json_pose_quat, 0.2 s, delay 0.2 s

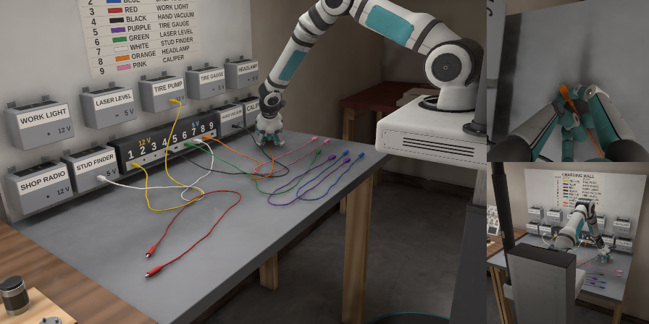R 733 -131 14, 35 -41 -84, -53 65 -54, 39, tips 0 28 100, 13 -2 146, 16 22 109, -16 22 108, -12 -2 146. Base. Camera -194 1128 526, 60 -71 -36, -77 -63 -5
{"arm": {"position": [0.733, -0.131, 0.014], "rotation": [0.097, -0.323, 0.904, -0.264], "gripper": 0.039, "thumb": [0.000, 0.028, 0.100], "index": [0.013, -0.002, 0.146], "middle": [0.016, 0.022, 0.109], "ring": [-0.016, 0.022, 0.108], "little": [-0.012, -0.002, 0.146]}, "base": [0.000, 0.000, 0.000]}

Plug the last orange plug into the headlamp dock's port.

{"arm": {"position": [0.733, -0.132, 0.055], "rotation": [0.094, -0.324, 0.903, -0.267], "index": [0.000, -0.001, 0.139], "little": [0.000, 0.000, 0.139]}}
